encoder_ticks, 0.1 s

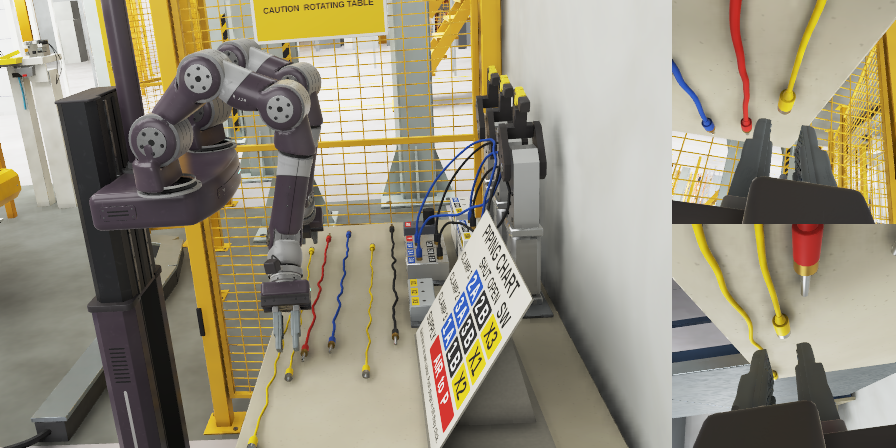R joints 4 44 58 92 -111 45 19, 297 -355 56, 3 -67 -74, 100 6 -1, 21. L joints -20 46 53 94 -85 38 20, 280 255 58, -1 66 -75, -100 -1 1, 22. Torso joints 874. Base. Camera 521 -1586 702, -8 95 -31, 99 6 -8
2096,2546,2710,3090,784,2563,2259,21,1820,2574,2651,3123,1080,2484,2277,22,874,0,0,2048

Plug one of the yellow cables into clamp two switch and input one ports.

2133,2592,2707,3042,768,2565,2250,21,1863,2612,2666,3079,1041,2489,2285,22,874,0,0,2048
